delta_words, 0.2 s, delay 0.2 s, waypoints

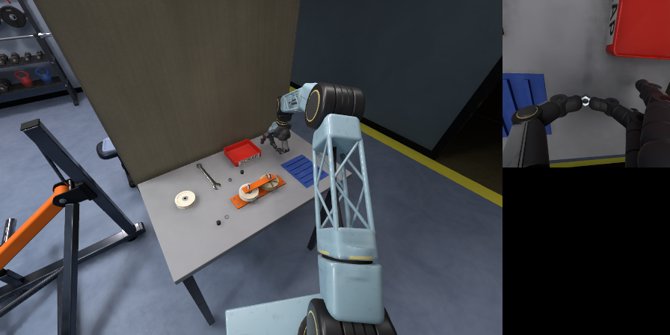R 141 747 936, -7 99 8, -56 -10 82, 9, tips 0 -18 158, 30 94 176, 0 14 160, -30 94 176. Camera 789, 0 69 73, 100 0 0

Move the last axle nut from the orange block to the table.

R down 32 away 6 tipaway 1 close 9t500506497i500501500m500492496r500501500
